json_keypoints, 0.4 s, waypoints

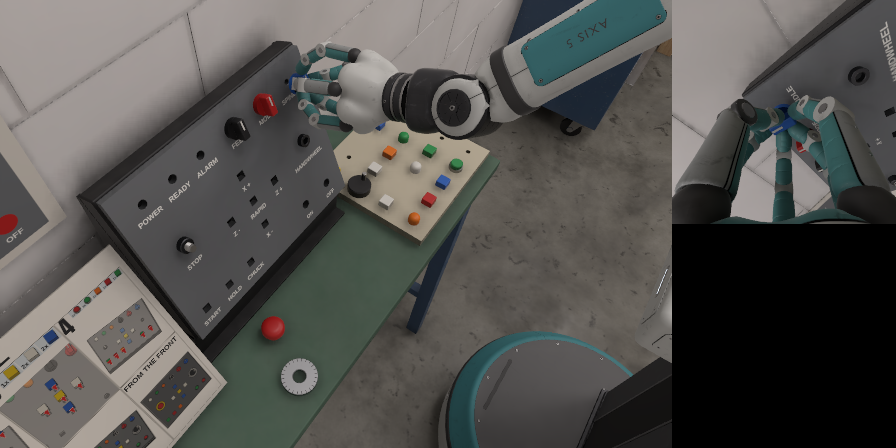R 699 194 305, 92 -1 -38, 1 100 0, 9, tips 0 -13 144, 20 -6 146, 7 10 144, -7 10 143, -20 -6 147. Base. Camera 341 665 831, 30 -47 -83, -82 -58 4
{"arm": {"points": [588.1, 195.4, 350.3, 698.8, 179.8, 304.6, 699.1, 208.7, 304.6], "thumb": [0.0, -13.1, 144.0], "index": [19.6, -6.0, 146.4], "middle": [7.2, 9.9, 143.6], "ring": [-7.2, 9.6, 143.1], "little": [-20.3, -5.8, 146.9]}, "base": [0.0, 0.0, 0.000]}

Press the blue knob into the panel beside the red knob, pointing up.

{"arm": {"points": [599.4, 196.1, 346.7, 710.2, 184.9, 301.0, 710.4, 204.9, 301.0], "thumb": [0.0, -3.2, 138.0], "index": [-4.4, -2.9, 132.4], "middle": [3.2, 0.9, 138.4], "ring": [-4.1, -0.4, 137.1], "little": [5.7, -1.8, 131.9]}, "base": [0.0, 0.2, 0.000]}
